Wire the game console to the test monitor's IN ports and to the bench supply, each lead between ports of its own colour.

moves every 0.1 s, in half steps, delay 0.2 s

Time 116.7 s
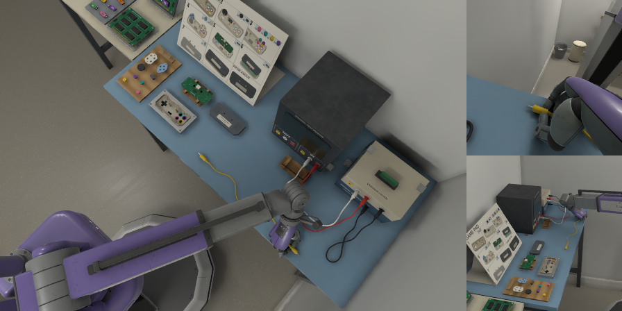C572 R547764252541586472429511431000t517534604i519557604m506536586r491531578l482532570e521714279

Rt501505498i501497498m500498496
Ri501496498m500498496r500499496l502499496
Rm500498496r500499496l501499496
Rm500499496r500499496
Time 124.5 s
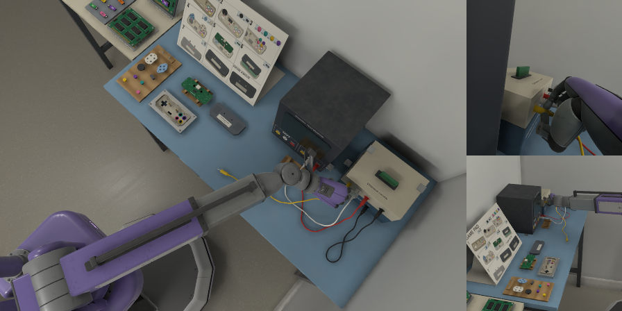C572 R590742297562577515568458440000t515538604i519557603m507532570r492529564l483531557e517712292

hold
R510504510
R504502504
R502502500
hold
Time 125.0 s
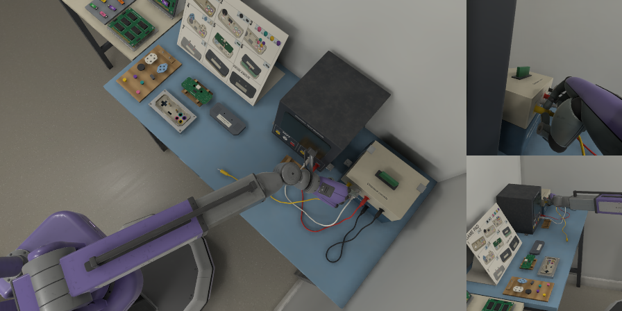C572 R589742297562577516568458440000t515538604i519557603m507532570r492529564l483531557e517712292

hold
R500500500
R500500498
R498500498
Rt504519487i504483488l501500500
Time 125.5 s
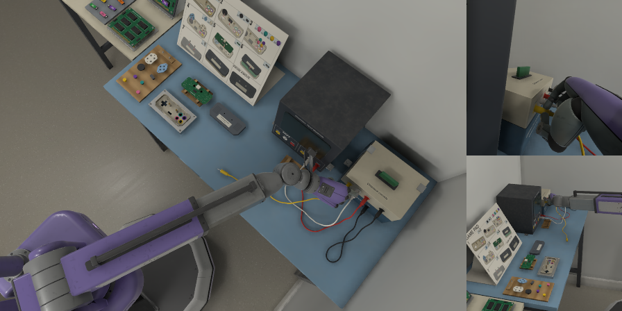C572 R589742297562577516568458440000t516538604i519557603m507532570r492529564l483531557e516712291

R500500500t501507496i501494496r500500499l501500500
Rt499500500i500501500r500500501l500500501
Rt500499500r500500501l500500501
R502500500t500499500i500501500r499500500
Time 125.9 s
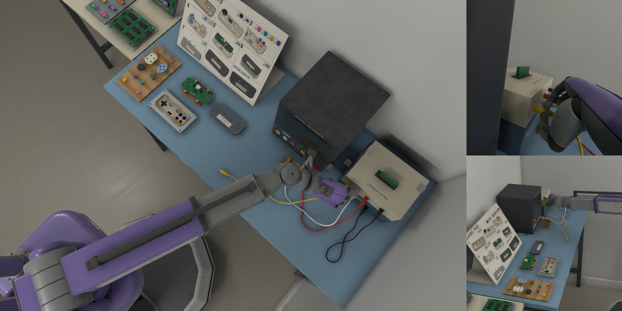C572 R589742297561577516568458440000t516538604i519557603m507532570r492529564l483531557e516712291

Rt500498500r500500499
Rt500496500i500502501
Rt500492501i499507502m500500503r500500503l500500503
Rt501493500i498508502m500501507l501499505
Rt501497499i499506501m500502509r499501509l500501508
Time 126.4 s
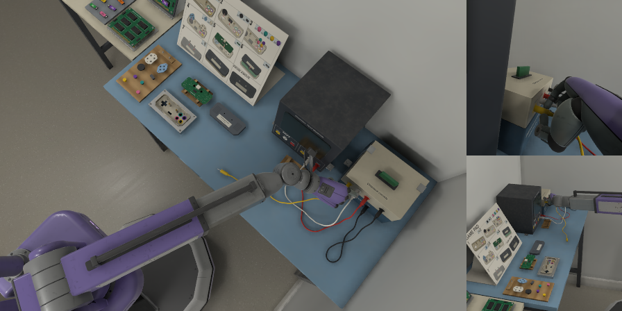C572 R589742297561577516568458440000t516533605i519561604m507532571r492529565l482531558e516712291

Ri499502500m499502509l500501505
Ri500499500m499500506r499502505l500501504
R498496498m499501505r500501503l500501502
R494492498m500501503r500501503l500501502
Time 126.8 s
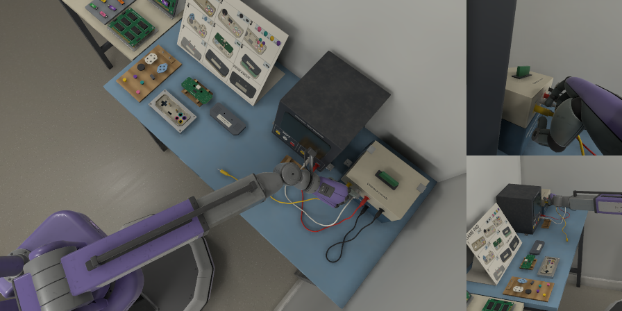C572 R589742297561577515568458440005t517530604i518566605m506533582r491531574l482531565e516712292

R488484496m500501503l500501502
R480476493m500501502r500500503l500501505
R471466485m500501502
R461456475r500500501
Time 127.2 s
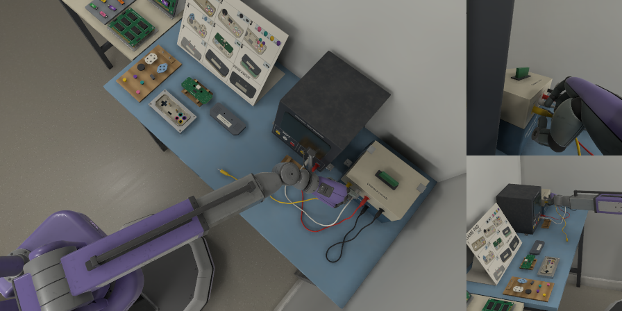C572 R587739296561577516568458440005t517530604i518566605m506534585r492531577l482532569e514710291

R453452472500496498500t501498500i500502500m500502502
R449460474498490496500
R447472482498482492500
R448490494496476490500
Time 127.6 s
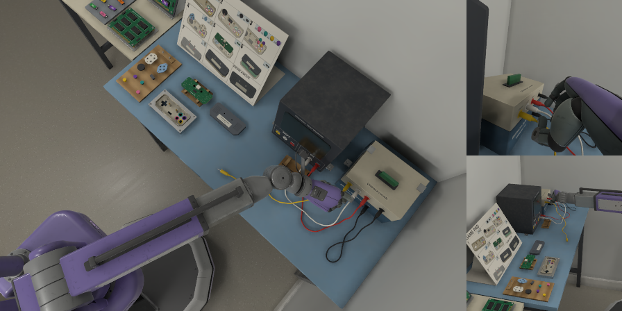C572 R579731292562577517570457443008t518529604i518567605m506536586r492531578l482532570e505703285

R450504506496470490500
R455514514496464490500
R459518518496460490500
R465520519496460490500
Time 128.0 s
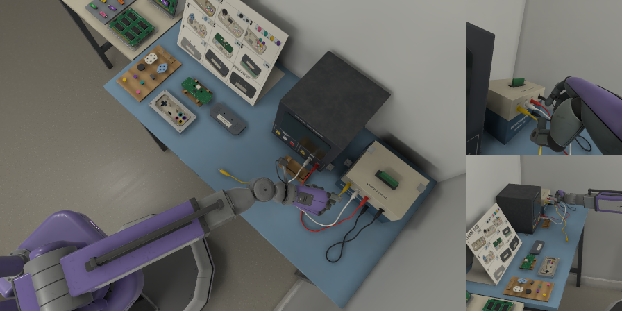C572 R569731293562573527576450459009t518528604i518568605m506536587r492531578l482532570e494706277

R469524523496460494500
R475526527496460498500
R477528525496460502500
R477524525496460502500
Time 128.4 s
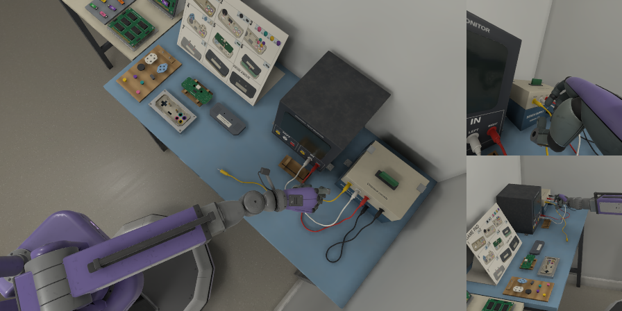C572 R563736298556572541582446482009t518528604i518568605m506536587r492531578l482532570e489711270

R475524523496460502500
R471524519496460504500
R465522517496460508500
R461518516494462510500
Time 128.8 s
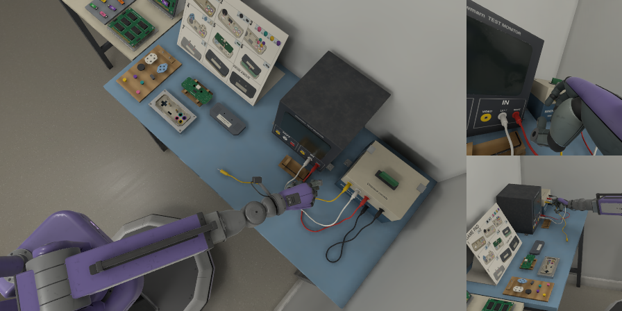C572 R556742304540574553584447510009t518528604i518568605m506536587r492531578l482532570e491714264

R456518514492462512500
R454516512490462512500
R450512512491462514500
R448510512491462514500
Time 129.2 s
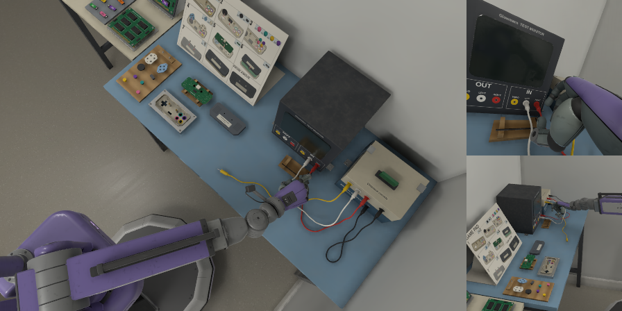C572 R548745307523579557583454531009t518528604i518568605m506536587r492531578l482532570e492713259

R446510508489464514500
R442508508489464516500
R438506508487466517500
R436506508487466517500
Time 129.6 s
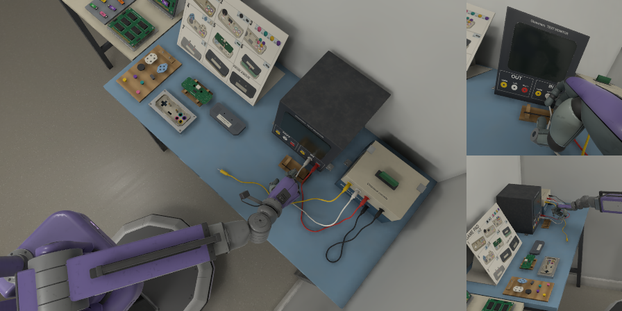C572 R536748309501584554576465554009t518528604i518568605m506536587r492531578l482532570e493711258

R436506508485466517500
R434504507485466519500
R434504507483468519500
R436504506483468519500
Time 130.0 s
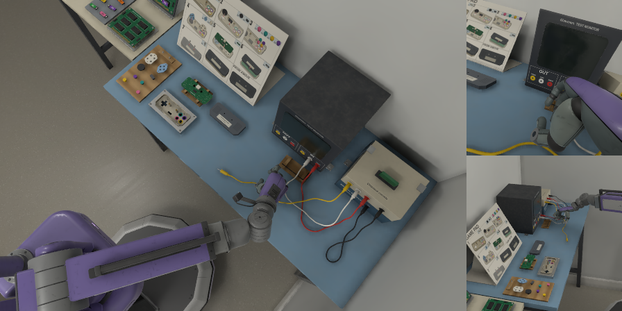C572 R522750310479588542565480574009t518528604i518568605m506536587r492531578l482532570e494707259

R440504508481468519500
R444506508481470519500
R452506508481472519500
R460506508483474517500
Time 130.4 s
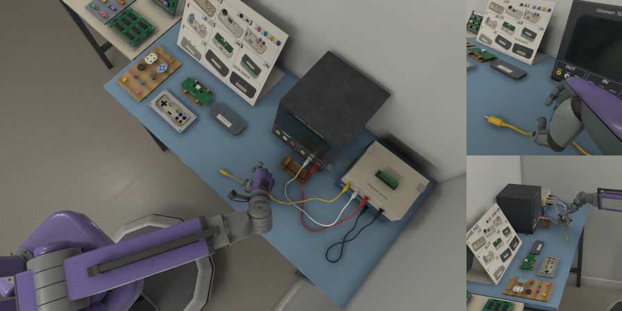C572 R509751310461589524549498587009t518528604i518568605m506536587r492531578l482532570e494705264

R472504509486480513500
R482502507490486508500
R490500502494492506500
R494500500
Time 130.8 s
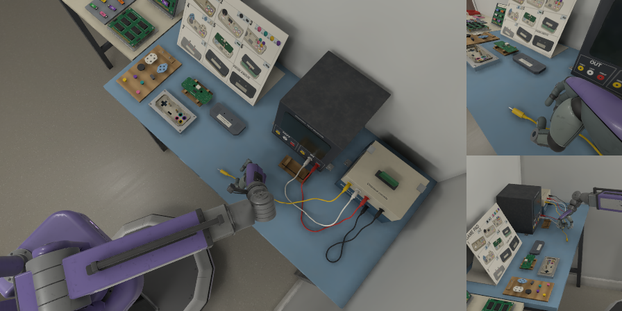C572 R502752311450586509536511593009t518528604i518568605m506536587r492531578l482532570e497704270

hold
hold
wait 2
R492504502
R482512507
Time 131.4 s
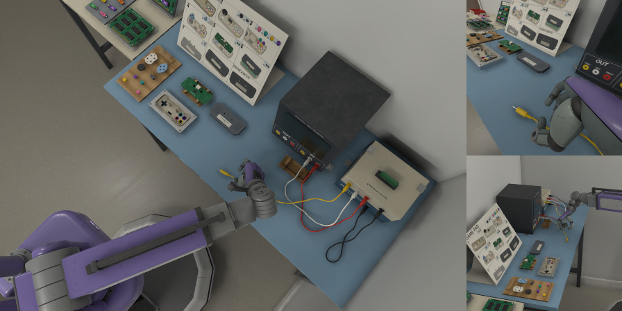C572 R501752311449586507534512593009t518528604i518568605m506536587r492531578l482532570e497704271

R468524511500502498500
R461532516
R461536516
R468536511
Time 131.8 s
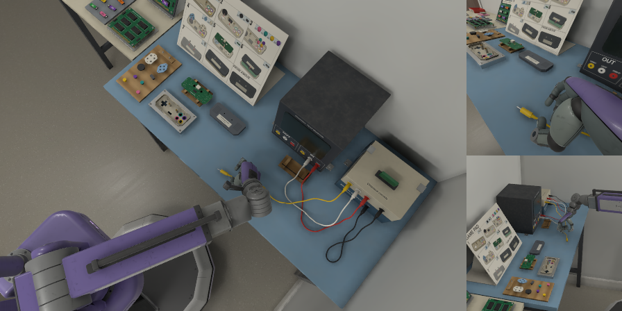C572 R496757313450586508535512593009t518528604i518568605m506536587r492531578l482532570e492707272

R480530507
R486526503
R494518500
R496512498
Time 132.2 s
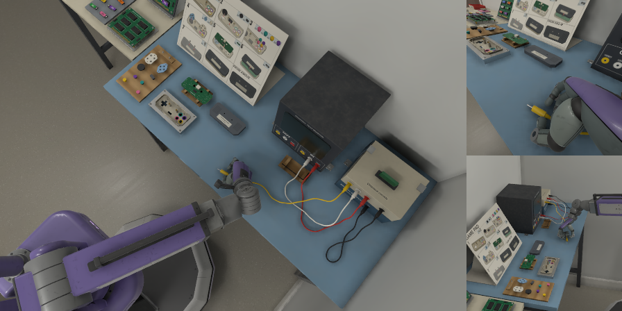C572 R491763315450586508535512593009t518528604i518568605m506536587r492531578l482532570e488712273

R498508498t499501500i499499501
Rt500505500i500497501
hold
Rt500504500i500497501
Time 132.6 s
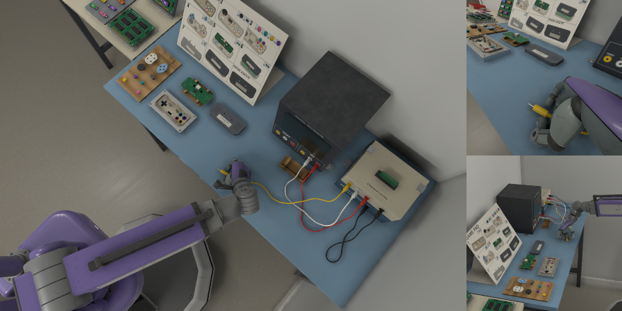C572 R491764316450586508535511593006t518529604i518565603m506536587r492531578l482532570e488713273

Rt500503500i500497501
Ri500497501
Rt500502500i500497500
Rt499503500i500496500
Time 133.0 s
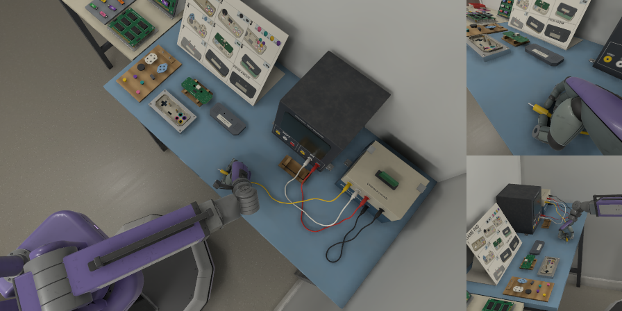C572 R491764315450586508535511593000t518534604i519560603m506536587r491531578l482532570e487713273

Rt499500500
Rt500500499i500499500
Rt501503498i501498499m500499497r500499497l501500498
Rt501504498m500498496r500499496l501499496
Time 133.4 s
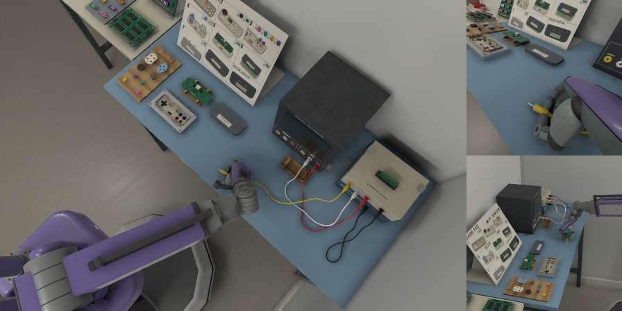C572 R491764315451587508535511593000t517534604i519558604m506536587r491531579l482532570e487713273

Rt500505498i500497498m500498496
Ri500496498m500498496r500499496l501499496
Rm500498496r500499496l501499496
Rt500503499m500498496r500499496
Rm500499496r500499496l501500496
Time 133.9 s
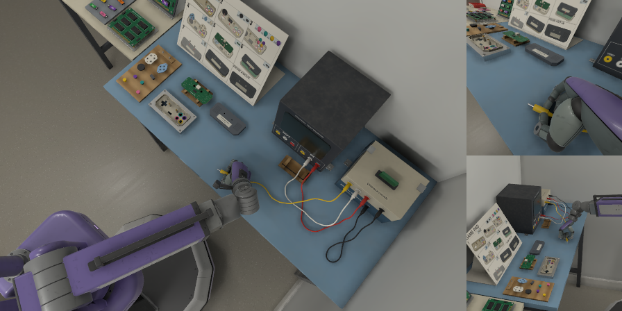C572 R491764315451587508535511593000t518536603i519558603m506534582r491530575l483531565e487713273

Rm500499496r500499496
R500502498t500504498i501495498m500499496r500499496l501500497
R500500498m500499496r500499496l500500497
R502492498t500505498m500499496r500499496
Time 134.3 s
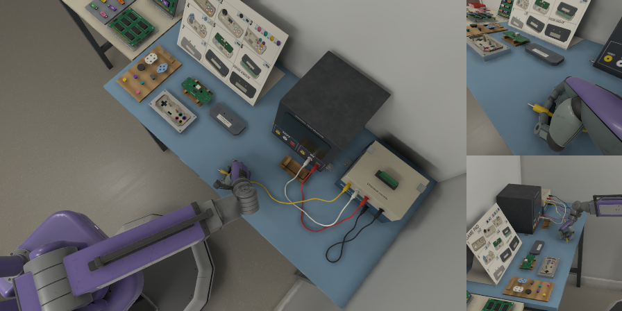C572 R491764315450586508535512593000t518537603i519558603m507532577r491529570l483531560e487713273

R506484496i501494497r500500496l500500498
R510472494500502500500t501504498i501495497m500500497r500500496
R516462493502502500500t501502499i501497498m500501498l501500500
R526456495504506496500t501501499m500501501r500501499l501500503
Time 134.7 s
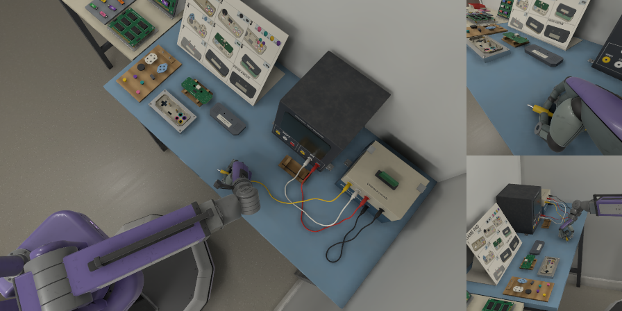C572 R492762315450586508536512593000t517537604i519558604m507531573r492528566l483531557e488711273

R538460499508510494500i500497498m500501504r500501501l500500504
R548470504514518489500m500501505r500501502l500500505
R558482510517524485500
R561492514519528483500m500501502
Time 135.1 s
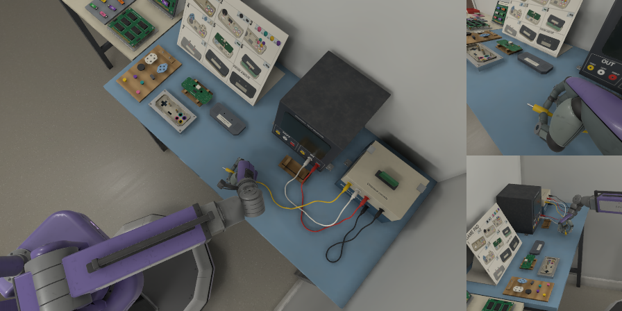C572 R499754315454588516542506590000t518537604i519558604m507533575r492529568l483531560e491706270

R563496514519528483500t500502499i501496498
R563496514519530481500t500503498m500500499r500500498l501500500
R563496514519532481500i501495497m500499497r500500496l501500499
R559496514517534483500t500504498i501494497m500499496l501500498
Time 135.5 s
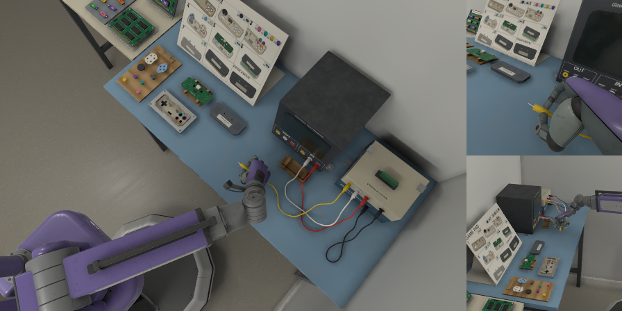C572 R512753318469589534558489580000t518536604i519558604m507533576r492529569l483531561e492708268

R559498514517534483500t500505497m500499496r500500496l501500498
R555496514515534483500m500500497r500500496l500500498
R551496514515534483500m500500497r500500496
R549494514513536483500
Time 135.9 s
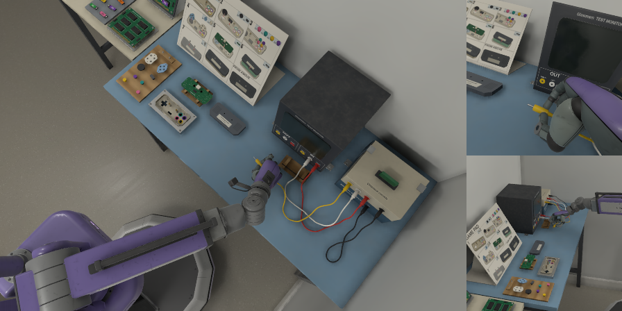C572 R526752322491586551574472561000t518537604i519557604m507532572r492529566l483531557e490712268

R545494512513536483500
R541490512513538485500
R536490511513538485500
R532492509510538488500
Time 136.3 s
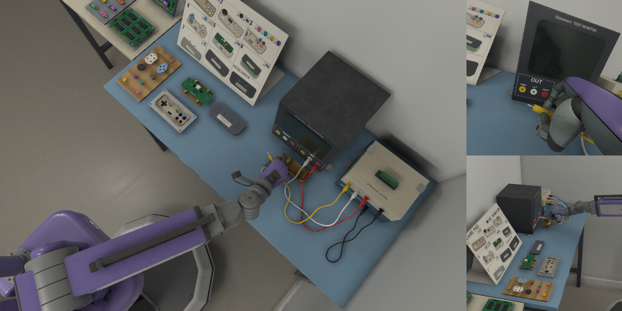C572 R535751325510581557582461541000t518537604i519558604m507532570r492529564l483531557e487715272

R528494505508538490500
R522494501506540492500
R516500495504540494500
R512500492504540494500
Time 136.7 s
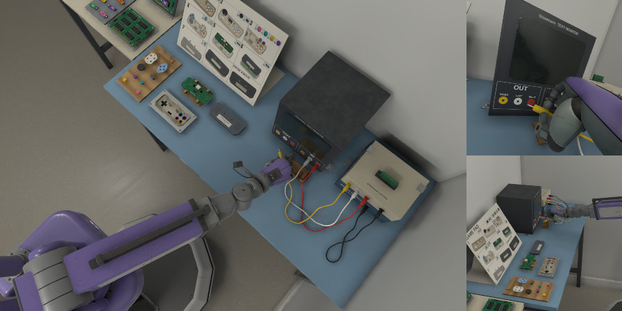C572 R542749326530577557587453517000t518537604i519558604m507532570r492529564l483531557e483718278

R508500490504540496500
R506498488504540498500
R501498484502540500500
R499496482500540502500
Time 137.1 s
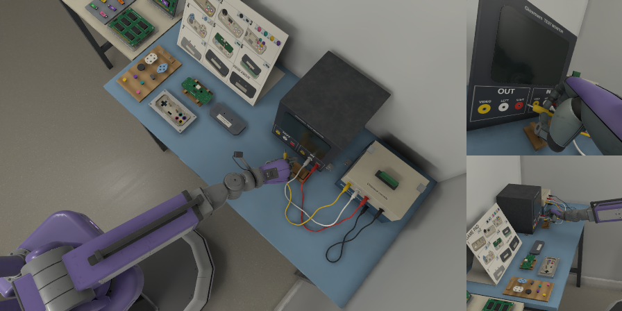C572 R544749324547574548587451491000t518537604i519558604m507532570r492529564l483531557e478719285

R499496482498540504500
R501496484498540506500
R503498486498540506500
R506500490498538506500
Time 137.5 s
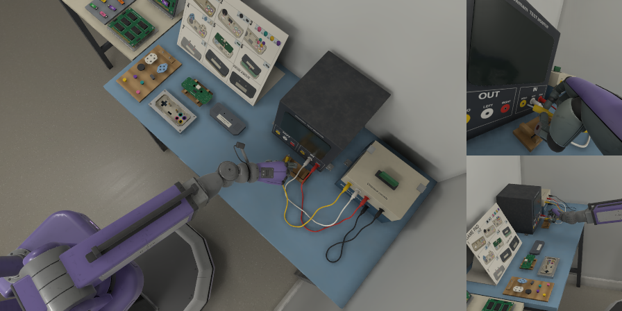C572 R545749320556575534582453468000t518537604i519558604m507532570r492529564l483531557e475718293

R508500492498536508500
R510504498498532508500
R516512505498526508500
R521518513498516506500t501502499i501496498
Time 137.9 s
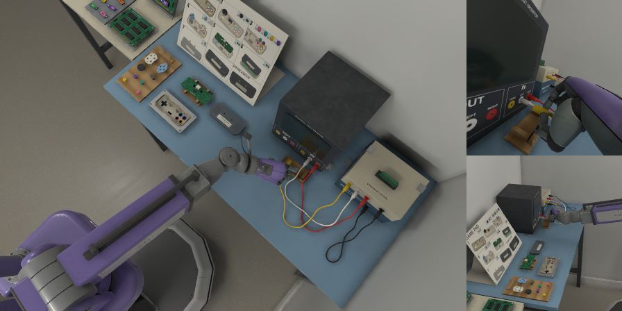C572 R546749317559579519574456449000t518537604i519558604m507532570r492529564l483531557e477717303

R521520519498508502500t501501499i500497498m500500502r499500500l501500502
R519518517m500500505r499500502l501500504
R515512513m500501506r499500503l501501505
R508506506t500501499r500500503l501501505
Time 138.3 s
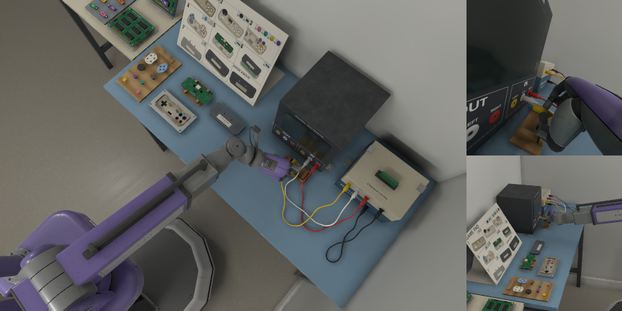C572 R550753321559580513571457444000t518537604i519558604m507532572r492529565l483530558e482720310

R502502502
hold
hold
Rm500500502
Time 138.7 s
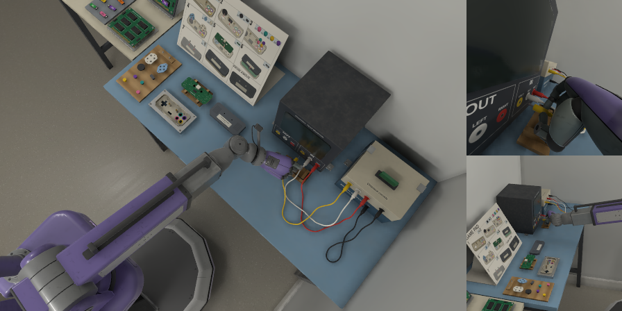C572 R551755322559580513571457444000t518536604i519558604m507533576r492529569l483531562e483721311

hold
R504500504500500502500
R510502510
R512502512
R510500510
R508498508
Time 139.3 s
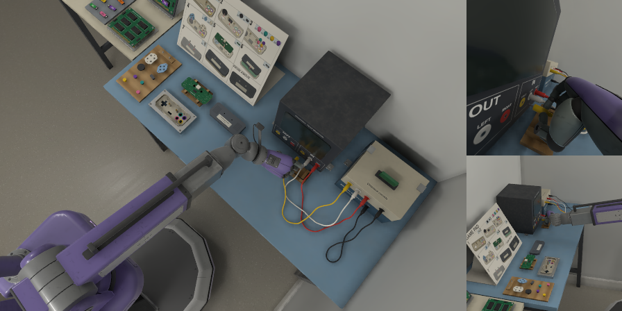C572 R552755323558581513571458444000t518536604i519558604m507533578r492529569l483531562e485721312

R506498508
R506498506
R504498504
R504498502
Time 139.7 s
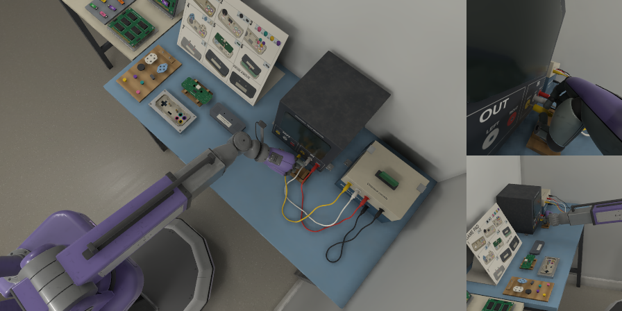C572 R554755325558581513571458444000t518536604i519558604m507533578r492529569l483531562e486721314

R502498502
hold
Rt501502499i501496498
R502500500m500500498r500500498l501500500
